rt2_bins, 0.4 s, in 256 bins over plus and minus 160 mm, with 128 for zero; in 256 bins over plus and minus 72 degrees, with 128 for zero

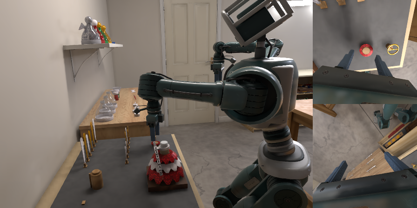R 248 -397 1068, 0 0 -100, 0 100 0, 110. L 479 30 869, 0 0 -100, 15 -99 0, 62. Base. Camera 25 931 1306, 42 -87 -26, -90 -42 -5

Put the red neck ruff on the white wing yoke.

0 128 128 128 128 128 128 0 129 127 125 128 128 129 111 128 128 128
